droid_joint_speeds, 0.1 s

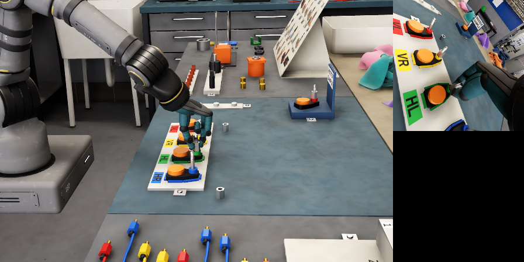R joints 36 11 19 115 42 37 -80, 477 -46 43, -1 0 -100, 85 52 -1, 3, tips 12 27 104, 14 48 105, 5 38 53. Torso joints 470. Base. Camera 574 -1055 469, -9 93 -37, 100 8 -4

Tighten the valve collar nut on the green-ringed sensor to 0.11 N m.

[-0.58, -0.19, -0.26, 0.20, -1.44, -0.67, 2.60, 1.00, 0.000, 0.000, 0.000, 0.000, 0.000, 0.000, 0.000, 0.000, 0.000, 0.000, 0.000, 0.000, 0.00]
